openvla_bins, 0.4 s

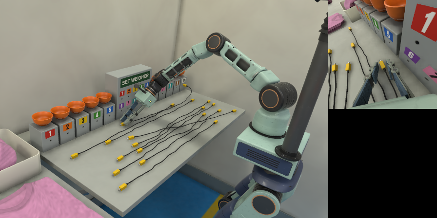R -196 55 1407, -65 75 -9, -56 -40 73, 28. Camera 1518, 11 -90 -42

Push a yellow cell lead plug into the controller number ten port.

128 129 128 128 128 128 52
